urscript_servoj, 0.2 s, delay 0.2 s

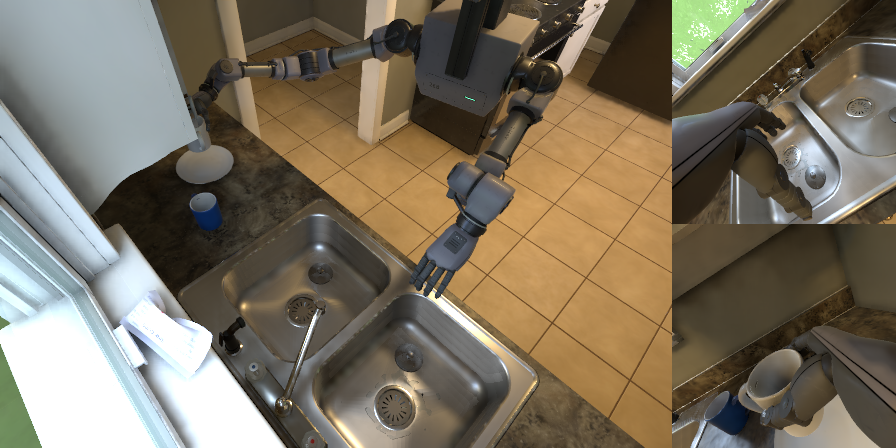R joints 32 58 62 93 -47 28, 619 -642 164, 61 67 -42, 75 -67 1, 70, tips 16 2 125, 24 86 125, 5 88 125, -14 86 121, -39 100 104. L joints 52 -2 88 7 -103 -9, 655 233 180, 0 0 -100, -97 24 0, 96, tips 15 12 123, 26 -106 124, 5 -106 126, -16 -106 122, -40 -102 103. Torso joints 450. Base. Camera 1179 312 950, -51 -35 -78, -58 82 1
servoj([0.5551, 1.0176, 1.0737, 1.6233, -0.8232, 0.4846]) # right
rq_move(70) # right
set_thumb([0.016, 0.002, 0.125]) # right
set_index([0.024, 0.086, 0.125]) # right
set_middle([0.005, 0.088, 0.125]) # right
set_ring([-0.014, 0.086, 0.121]) # right
set_little([-0.039, 0.100, 0.104]) # right
servoj([0.8993, -0.0309, 1.5408, 0.1224, -1.8061, -0.1603]) # left
rq_move(0) # left
set_thumb([0.015, 0.012, 0.123]) # left
set_index([0.026, -0.106, 0.124]) # left
set_middle([0.005, -0.106, 0.126]) # left
set_ring([-0.016, -0.106, 0.122]) # left
set_little([-0.040, -0.102, 0.103]) # left
set_torso([0.450])
set_base([0.000, 0.000, 0.0000])

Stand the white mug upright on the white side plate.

servoj([0.5700, 0.9404, 0.9244, 1.6866, -0.8025, 0.2884]) # right
rq_move(109) # right
set_thumb([0.019, 0.049, 0.117]) # right
set_index([0.022, 0.060, 0.122]) # right
set_middle([0.005, 0.073, 0.123]) # right
set_ring([-0.014, 0.079, 0.121]) # right
set_little([-0.040, 0.100, 0.104]) # right
servoj([0.8997, -0.0317, 1.5396, 0.1220, -1.8050, -0.1600]) # left
set_index([0.026, -0.106, 0.125]) # left
set_base([0.000, 0.000, 0.0005])
